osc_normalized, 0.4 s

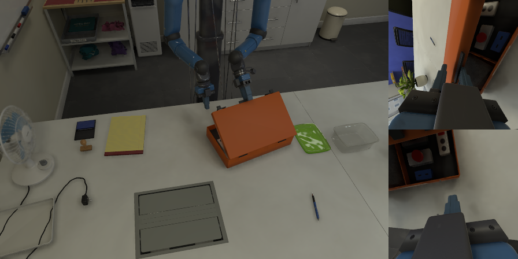R 365 -111 162, 33 8 -94, 24 -97 0, 0. L 429 94 243, 71 18 -68, -66 -17 -73, 31. Base. Camera 1444 -364 1182, -67 11 -74, 17 99 0

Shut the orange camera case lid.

[0.000, 0.000, 0.000, 0.000, 0.000, 0.000, 1.00, -0.107, -0.027, -0.188, 0.009, -0.048, 0.000, 0.33, 0.000, 0.000, 0.000]
